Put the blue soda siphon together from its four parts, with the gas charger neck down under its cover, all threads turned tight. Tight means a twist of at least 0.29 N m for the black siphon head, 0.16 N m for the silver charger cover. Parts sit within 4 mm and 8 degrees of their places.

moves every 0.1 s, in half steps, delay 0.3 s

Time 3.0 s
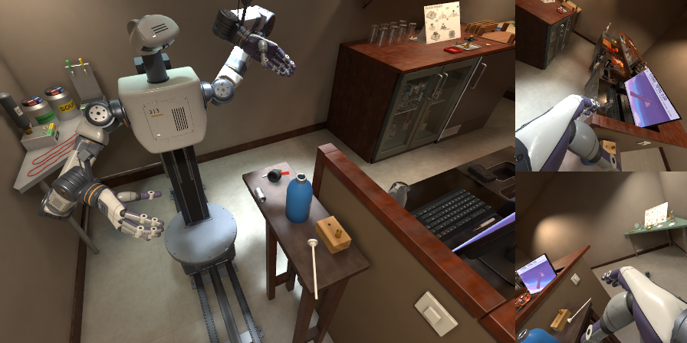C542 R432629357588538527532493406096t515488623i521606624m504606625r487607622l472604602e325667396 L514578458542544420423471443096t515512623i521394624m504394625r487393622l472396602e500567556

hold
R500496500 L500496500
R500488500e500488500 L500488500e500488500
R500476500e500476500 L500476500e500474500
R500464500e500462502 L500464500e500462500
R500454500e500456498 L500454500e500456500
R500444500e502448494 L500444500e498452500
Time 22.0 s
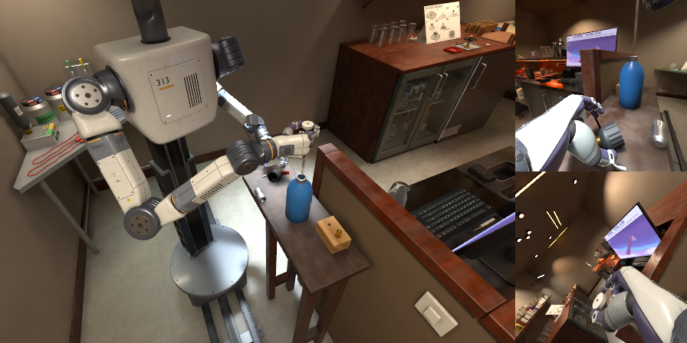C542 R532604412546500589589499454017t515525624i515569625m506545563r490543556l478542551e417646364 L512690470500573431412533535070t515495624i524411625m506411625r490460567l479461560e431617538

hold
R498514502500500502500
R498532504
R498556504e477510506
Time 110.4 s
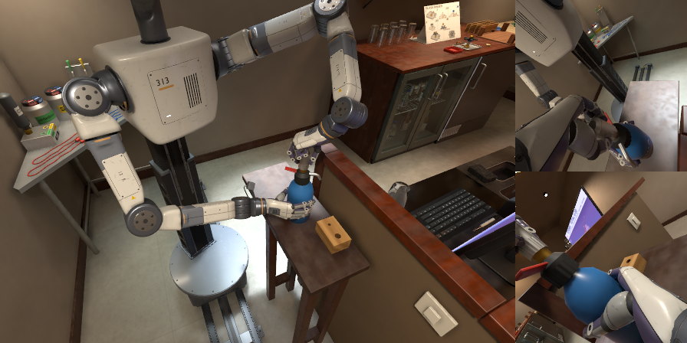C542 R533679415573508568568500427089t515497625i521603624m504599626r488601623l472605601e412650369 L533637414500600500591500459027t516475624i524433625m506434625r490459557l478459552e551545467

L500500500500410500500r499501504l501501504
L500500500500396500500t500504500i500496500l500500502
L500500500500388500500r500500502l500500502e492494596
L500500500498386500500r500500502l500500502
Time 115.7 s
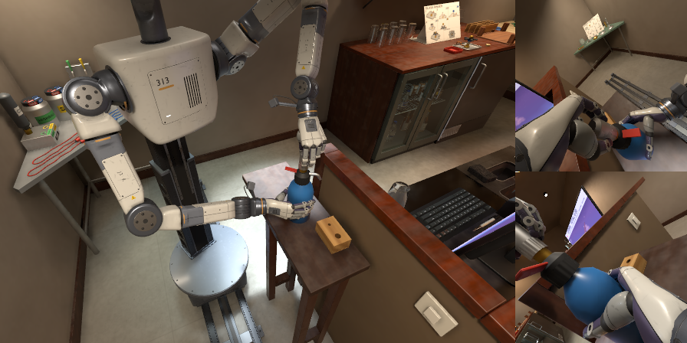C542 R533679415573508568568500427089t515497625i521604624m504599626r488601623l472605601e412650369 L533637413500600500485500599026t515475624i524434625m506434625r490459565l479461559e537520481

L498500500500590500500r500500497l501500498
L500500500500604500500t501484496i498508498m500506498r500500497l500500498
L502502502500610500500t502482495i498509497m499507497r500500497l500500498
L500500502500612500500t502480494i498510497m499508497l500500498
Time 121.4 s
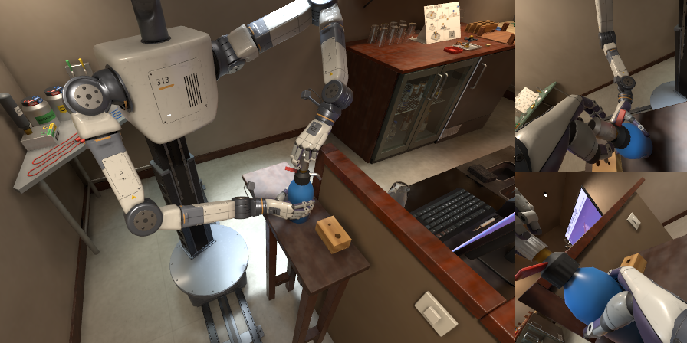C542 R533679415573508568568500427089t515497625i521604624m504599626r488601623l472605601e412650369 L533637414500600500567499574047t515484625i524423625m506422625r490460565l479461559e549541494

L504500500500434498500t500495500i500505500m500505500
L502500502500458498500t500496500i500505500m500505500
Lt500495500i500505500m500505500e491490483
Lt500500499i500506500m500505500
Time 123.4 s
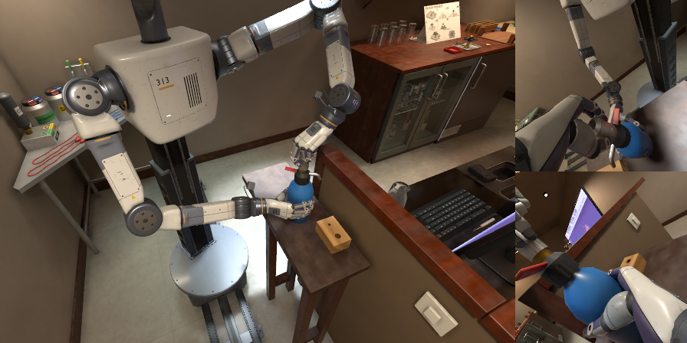C542 R533679415573508568568500427089t515497625i521603624m504599626r488601623l472605601e412650369 L533637414501600500595499532025t516473625i524434625m506433625r490459558l479459552e552545486

L498500502500552500500t500501500i500499500m500499500r500500501e497504460
L498500502500512500500t500503500i500496500m500497500
L500500502500472500500t500504500i500495500m500495500r500501500
L500502500500434500500t499510499i500490500m500490500r500500502l501502503
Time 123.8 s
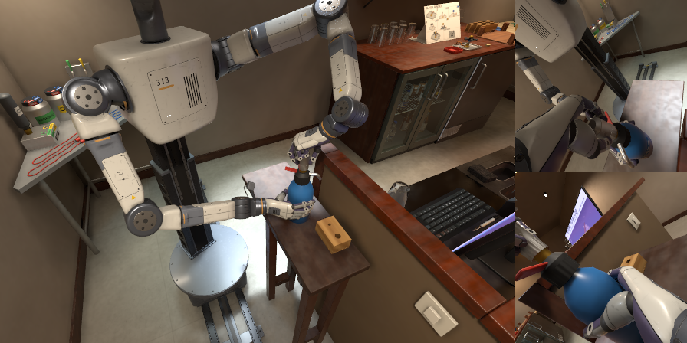C542 R533679415573508568568500427089t515497625i521603624m504599626r488601623l472605601e412650369 L533637414500600500593500462026t516475625i525434625m506433625r490458557l478459552e552546468

L500500500500410500500m500492500r500501502l501502506
L500500500500398500500t500504500i499495500r500501506l500501505e499498588
L500498500500392500500m500499500l500501503
L500500500498390500500t500499500l500500502
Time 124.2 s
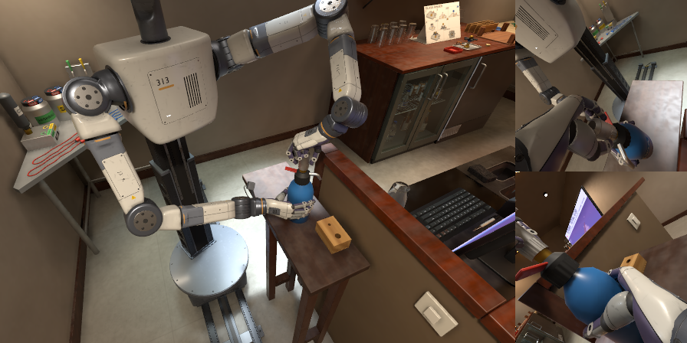C542 R533679415573508568568500427089t515497625i521603624m504599626r488601623l472605601e412650369 L533638414500600500599500487042t515482624i524425625m506425625r490459559l479460553e552546476

L500498498498388500500r500500502
L500500498498390500500l500500501
L498500498498390502500t500495500i500505500m500505500r500499502l500500501
L498500498500396502500
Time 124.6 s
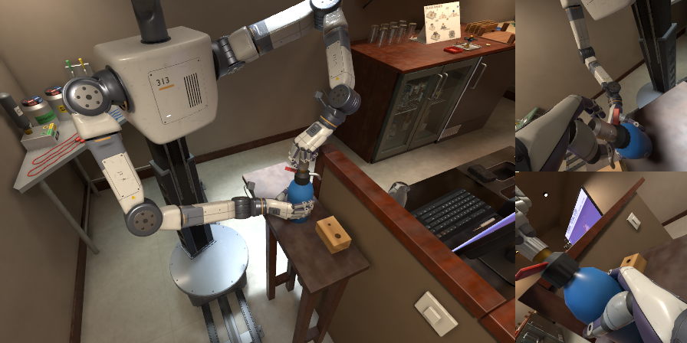C542 R533679415573508568568500427089t515497625i521603624m504599626r488601623l472605601e412650369 L533638414501600500582499558046t515484624i524422625m506422625r491460564l479461558e550542493

L500498500500404500500i500505500m500505500
L504498500500424498500t500496500i500505500m500505500
L504500500500446498500i500505500m500505500
L502502500500472498500t500496500i500505500m500505500
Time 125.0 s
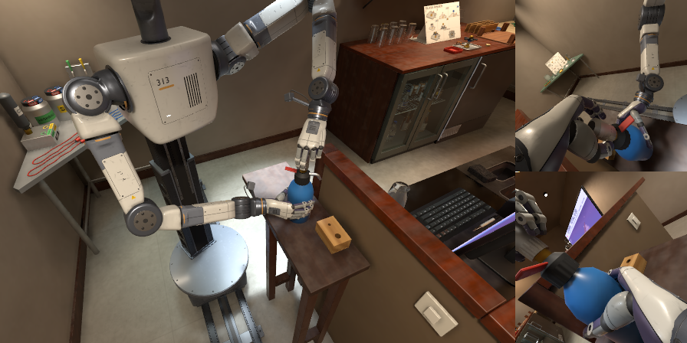C542 R533679415573508568568500427089t515497625i521603624m504599626r488601623l472605601e412650369 L533637413499600500521500598038t515480624i524427625m506427625r491460566l478461559e542526489

Lt500496500i500505500m500505500
Lt500501500i500505500m500505500
L500500502500500500500t500498499i500501499m500502499
Lt501490498i499504499m500504498r499500498l500500499
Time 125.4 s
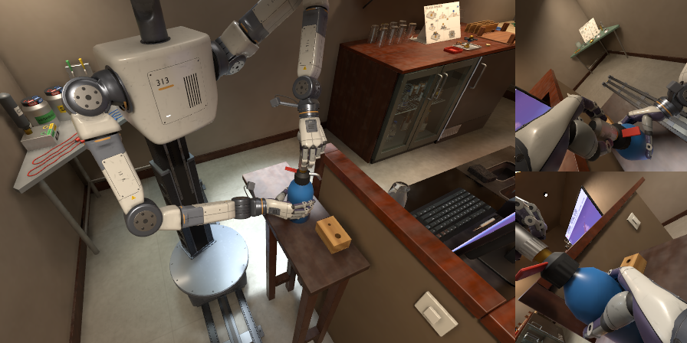C542 R533679415573508568568500427089t515497625i521603624m504599626r488601623l472605601e412650369 L533637413500600500488500599029t515477624i524433625m506433625r491459566l478461559e538520481

Lt501482496i499506498m499507497r499500497l501500497
L500500500500510500500t501482496i499509498m499509497
L500500500500528500500t501482495i499510497m500510496r500500497l501499497
L498500498500554500500r500500497
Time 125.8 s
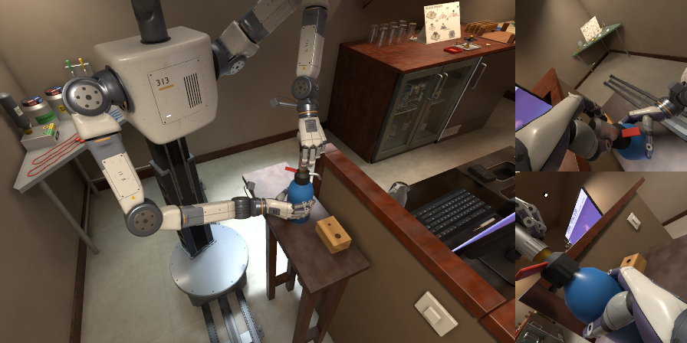C542 R533679415573508568568500427089t515497625i521603624m504599626r488601623l472605601e412650369 L533637414500600500488500599026t515475624i524434625m507434625r490459565l478461559e538520481

L498500498500580500500l501499498
L500500500500600500500r500500497l500500498
L502502502500608500500
L502502502500610500500m499509497r500499497l500500498
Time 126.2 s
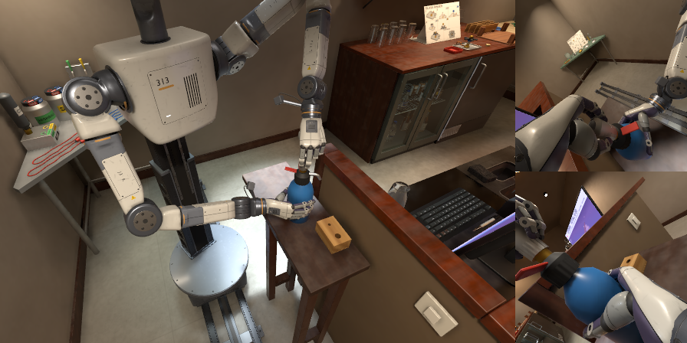C542 R533679415573508568568500427089t515497625i521603624m504599626r488601623l472605601e412650369 L533637413500600500522500598025t515475624i524435625m507435625r490460561l479460555e542528490

L500500500502610500500
L498500500502612500500
L498500500502614500500r500499498l500499499
L498502500502610502500e510512406
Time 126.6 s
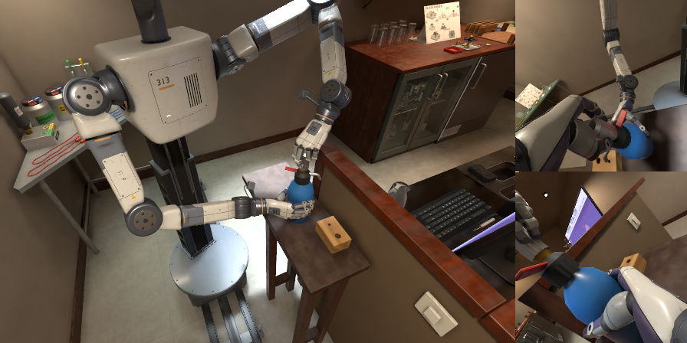C542 R533679415573508568568500427089t515497625i521603624m504599626r488601623l472605601e412650369 L533637414501600500583499556025t515474624i524435625m506435625r490459558l479460552e550544492

L498502500502604500500
L500500500500590500500t501491498i499504499m500505498
L500500500500566500500t499500500i500501500m500500501r500500501
Lt500502500i500498500m500498500
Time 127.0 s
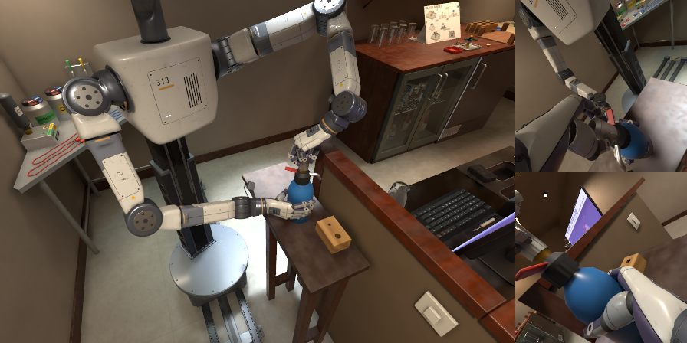C542 R533679415573508568568500427089t515497625i521603624m504599626r488601623l472605601e412650369 L533637414500600499599500483024t515474624i524435625m506435625r490458556l478459551e553546474

L500500502502494500500t499504500i500496500m500496500
L500502502502456500500t499509500i500490500m500489499r500501502l500501502e505504537
L500502500500426500500i500490500m500490500r500503503l501502503
L500500500500408500500t500504500r500501506l501501505
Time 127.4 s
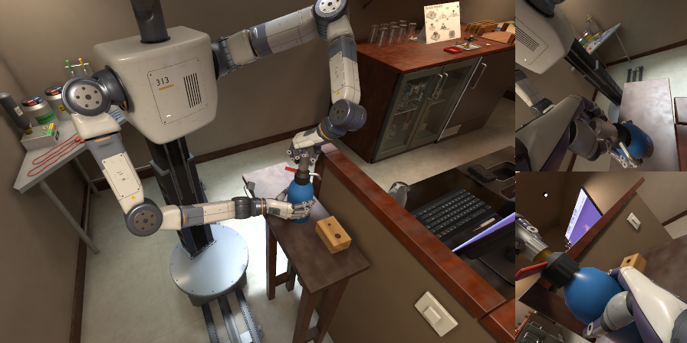C542 R533679415573508568568500427089t515497625i521603624m504599626r488601623l472605601e412650369 L533637414500600499590500456029t516477624i524433625m506433625r490458557l478459551e552546467

L500498500500398500500i500498500
L498498500500396500500r500500503l500500502e492494594
L500500498498394500500r500500502l500500502
L500500500498396500500r500500502
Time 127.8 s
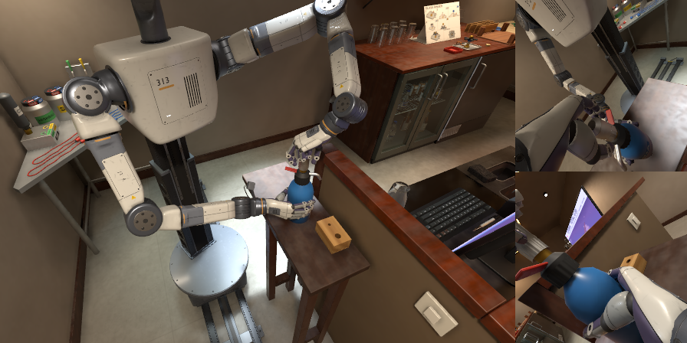C542 R533679415573508568568500427089t515497625i521603624m504599626r488601623l472605601e412650369 L533638414500600500599500515046t515484624i524423625m506423625r490460563l479461556e552546481

L500500500498396500500r500500502l500500502
L498498498498400500500t500495500i500505500m500505500
L498498498500404500500
L500498498500420500500t500495500i500505500m501505500
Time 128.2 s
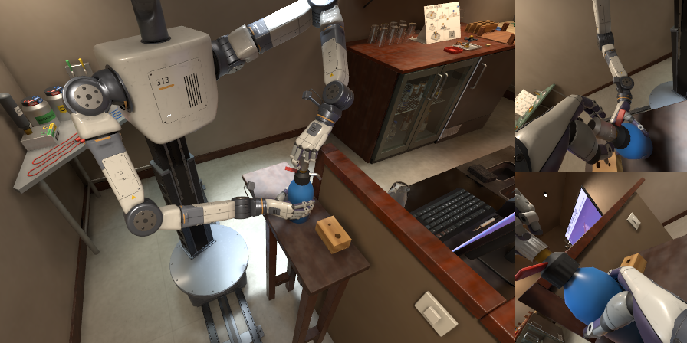C542 R533679415573508568568500427089t515497625i521603624m504599626r488601623l472605601e412650369 L533638414500600500563500578046t515484624i524423625m506422625r490460565l479461558e548541495

L502500500500438498500t500496500i500505500m501505500
L504500500500460498500t500496500i500505500m500505500
Lt500496500i500505500m500505500
Lt500496500i500505500m500505500
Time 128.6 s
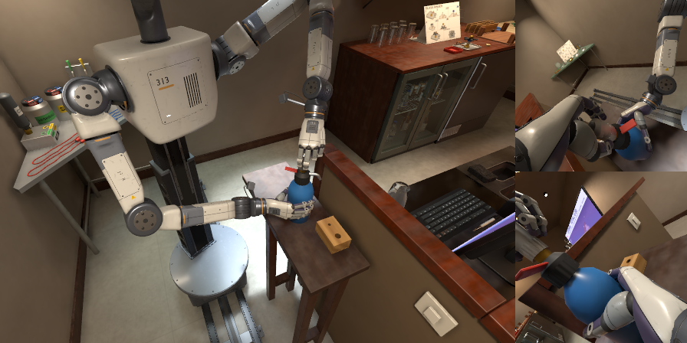C542 R533679415573508568568500427089t515497625i521603624m504599626r488601623l472605601e412650369 L533637414500600500511500599034t515478624i524429625m507429625r490460566l478461559e541525488

Lt499501500i500505500m500505500
Lt500496499i499502499m500502499
L500502500500504500500t500488497i499504498m499504497r500499498l501500498
L498502500500520500500t501480495i499506498m499507497r500500497
L498500500500540500500t501481495i499508498m500508497r500500497l501500497
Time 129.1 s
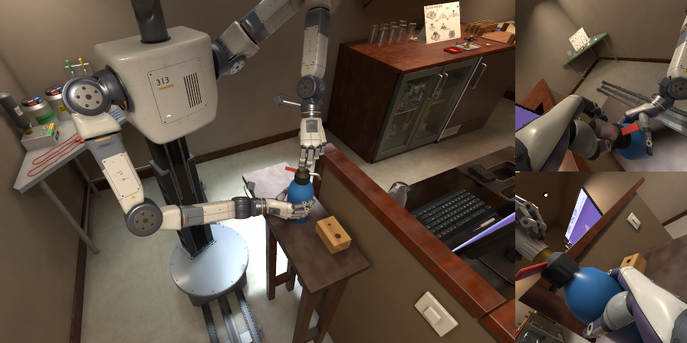C542 R533679415573508568568500427089t515497625i521603624m504599626r488601623l472605601e412650369 L533637413500600500503500600028t516477625i524435626m507434626r490460566l478461559e540523485

L498500500500568500500m500508497r500500497
L500500500500590500500i499508498r500500497l500500498
L502500500500606500500r500500497l500500498
L502500502500612500500r500500497l500499498
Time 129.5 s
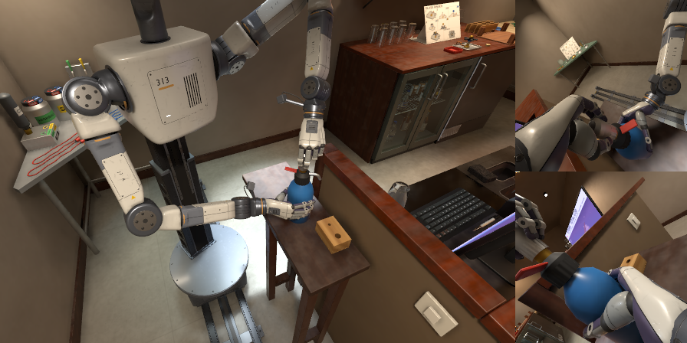C542 R533679415573508568568500427089t515497625i521603624m504599626r488601623l472605601e412650369 L533637414501600500522500598025t516475624i524434625m506434625r490460563l479461556e542526489

L500500500500616502500
L498500500502614502500r500499498l500499498e523532422
L498500498502610500500
L498500500502600500500t500486497i499506498m500506498
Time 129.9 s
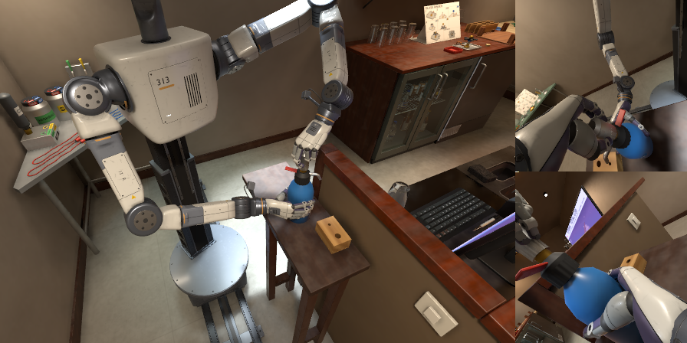C542 R533679415573508568568500427089t515497625i521603624m504599626r488601623l472605601e412650369 L533638414501600500581499558025t516474624i524434625m506434625r491460559l479460554e550543494

L498500500500578500500t500495499i500502499m500502499l500500501
L500500500500550500500t500501500i500499500m500499500r500501501
L500500500500510500500t500503500i500497500m500497500
L500500500502470500500t499505500i500495500m500495500
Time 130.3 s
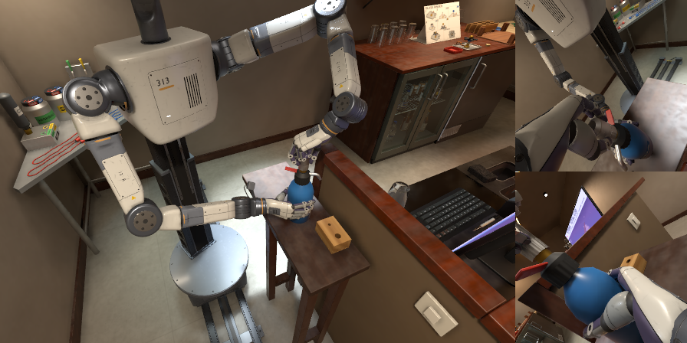C542 R533679415573508568568500427089t515497625i521603624m504599626r488601623l472605601e412650369 L533638414500600499599500484026t516475624i524434625m506434625r491459558l479459552e553547475

L500500500502432500500t499509500i500489500m500490500r500500502l501501502e501500556
L498500500500406500500t499506500i500492500l500501504
L500500502498392500500r499499504l500501504
L500500502498386500500r499500504l500501504e482486595
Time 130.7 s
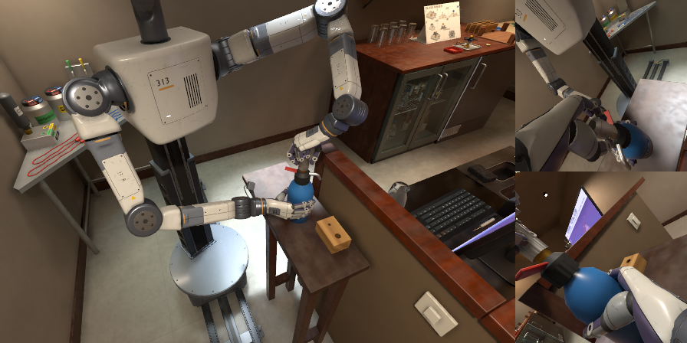C542 R533679415573508568568500427089t515497625i521603624m504599626r488601623l472605601e412650369 L533638414500600500600500498038t516481624i524427625m506427625r491460559l479460554e553547477

L500500500500382500500r500500504l500500502
L498500498500384502500t500494500i500504500m500504500r500500503l500500502
L498498496498390500500
L498498498498398500500i500504500m500504500
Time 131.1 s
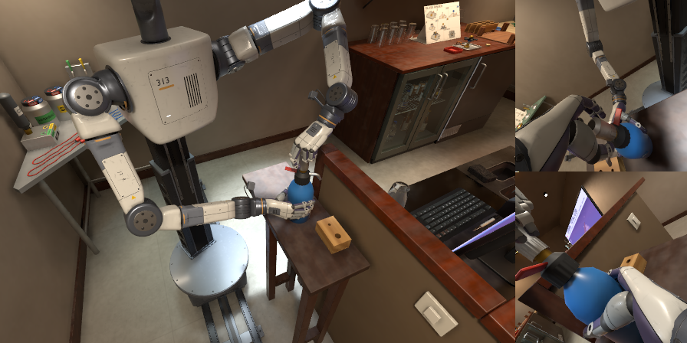C542 R533679415573508568568500427089t515497625i521603624m504599626r488601623l472605601e412650369 L533638414500600501573499569046t515484624i524423625m506422625r490460564l478461559e550544495

L502498500498418498500t500496500i500504500m500504500l501500500
L504500502500442498500t500496500i500504500m500504500
L504500500500468498500i500504500m500504500
Lt500496500i500504500m500504500
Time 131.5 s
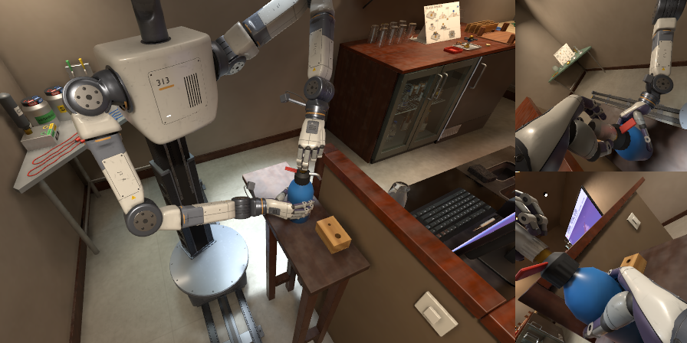C542 R533679415573508568568500427089t515497625i521603624m504599626r488601623l472605601e412650369 L533638413500600500512500599035t516478624i524428625m506428625r490460566l478461560e541526488

Lt500501500i500504500m500504500
Li500504501m500504501
Li500499500m500504500
Lt500496499i500501499m500501499
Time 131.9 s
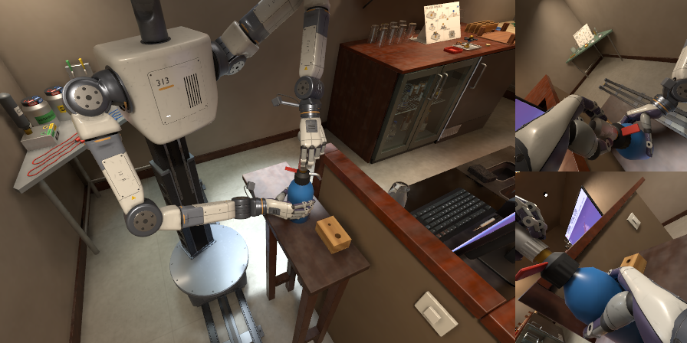C542 R533679415573508568568500427089t515497625i521603624m504599626r488601623l472605601e412650369 L533637414500600500498500600028t515476625i524433625m506433625r490460566l479461560e539521483

L500502502500504500500t500487498i499505499m500504498r500500499l500500498
L498502502500518500500t501480495i499509498m500507497r500500497
L498500500500538502500t501483496l501500497
L498502498500564502500t501481494i499509497m500509496r500500497
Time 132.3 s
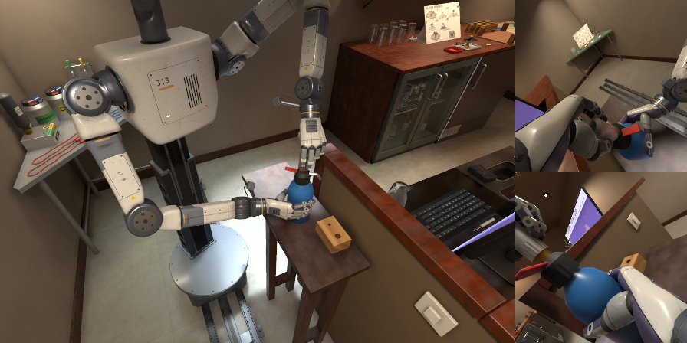C542 R533679415573508568568500427089t515497625i521603624m504599626r488601623l472605601e412650369 L533638414501600500499500600026t515475624i524434625m506434625r490460565l479461559e539522484

L498502500500586500500i498509497r500500497l501499497
L500502502500600498500t502479493i498510497m500510496
L502500502500602500500t502476493i498511497m500511496r500500497l500500498
L500500500502594500500t503473491i499512496m500512495l500500498
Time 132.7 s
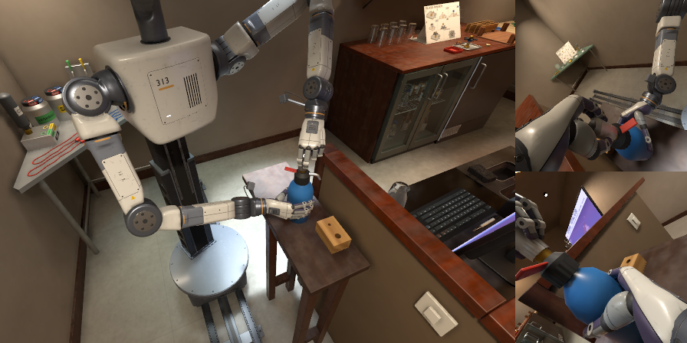C542 R533679415573508568568500427089t515497625i521603624m504599626r488601623l472605601e412650369 L533638413500600500530500595024t515475624i524435625m506435625r490460562l479461556e543529491

L498500500502580500500r500499497l500500498e522534458
L498500500500558500500i498513496l500499498
L500500502500538502500t500473491m499512495
hold
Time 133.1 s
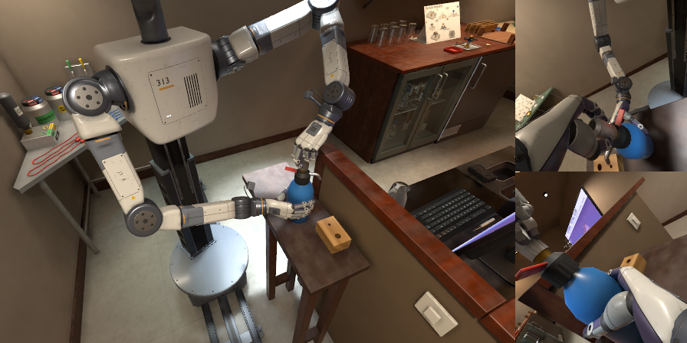C542 R533679415573508568568500427089t515497625i521603624m504599626r488601623l472605601e412650369 L533638413501600500586499551024t517474624i524435625m506435625r490460558l479460553e551547492

L498500502502508500500r500499499l500499499
hold
hold
L500500502500500500500t497473491r499499499
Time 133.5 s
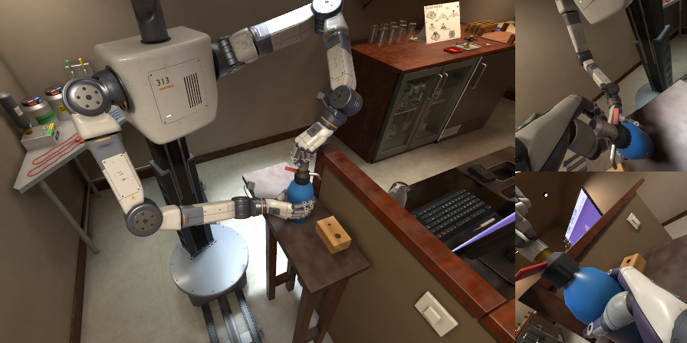C542 R533679415573508568568500427089t515497625i521603624m504599626r488601623l472605601e412650369 L533638414500600499593500536024t518474624i523434625m505436625r490459557l478459552e553548488

L500500502500506500500
L498500502500516500500e498486478
L498500502500530500500
L500500500500540500500t496474491r500499500
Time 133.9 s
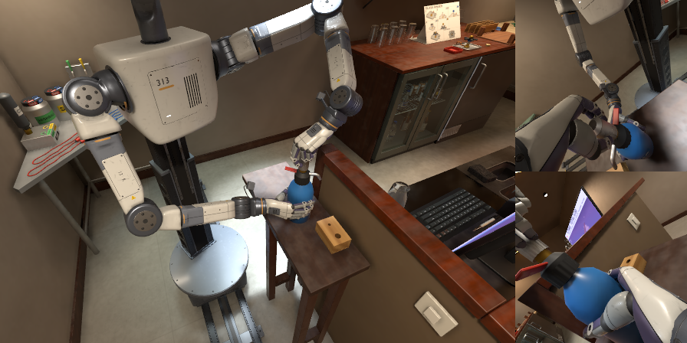C542 R533679415573508568568500427089t515497625i521603624m504599626r488601623l472605601e411650369 L533638414500600500594500535024t518474624i523434625m505436625r490458556l478458551e553548488

L500502500500540500500
L500500502502530500500
L500500502502518500500
Lt494474491m501510496
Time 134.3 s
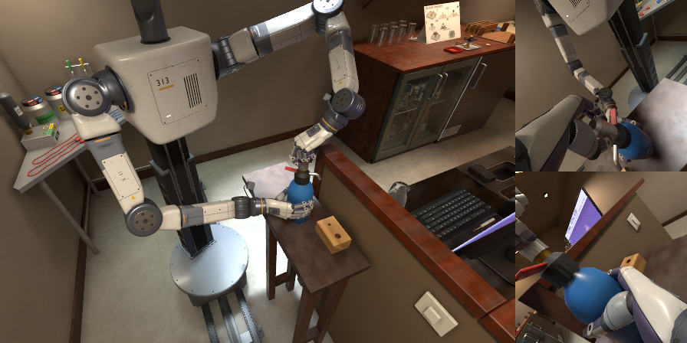C542 R533679415573508568568500427089t515497625i521603624m504599626r488600623l472605601e411650369 L533638413500600499599500512024t518474624i523434625m505436625r490457556l478458551e553547481

hold
hold
Rt500518502i500489502m500492500r500496501 Lt496486496i499507498m501505498
Rt499500500i500499500m500499500r500500501 Lt501500500i500501500m499500500
